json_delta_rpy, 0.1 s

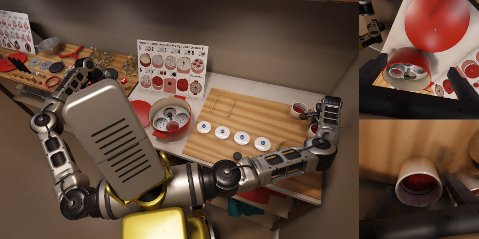R 295 -739 55, 0 -18 -98, 100 -2 0, 90. L 567 175 231, -6 -31 -95, 98 -18 0, 110. Base. Camera -163 -129 964, 59 2 -81, -12 -99 -12

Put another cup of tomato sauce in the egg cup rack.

{"right": {"position": {"x": 0.0, "y": 0.1, "z": 0.4}, "grip": 0.46}}
